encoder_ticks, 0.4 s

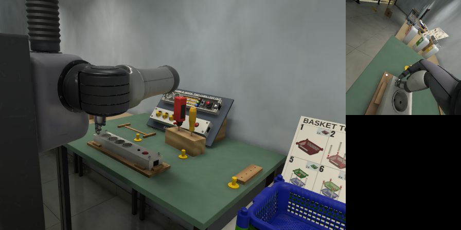R joints 92 3 70 84 -94 -33 29, 439 223 67, -15 9 -98, 51 86 0, 0, tips 12 31 105, 13 49 105, 5 37 62, -9 34 55. Torso joints 764. Base. Camera -343 -532 433, 86 43 -26, 46 -89 5
3093,2087,2842,3009,974,1678,2382,0,12,31,105,13,49,105,5,37,62,-9,34,55,764,0,0,2048

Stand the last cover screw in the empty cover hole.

3122,2067,2817,3030,893,1672,2466,0,12,32,104,13,47,105,5,36,60,-9,35,53,764,0,0,2048
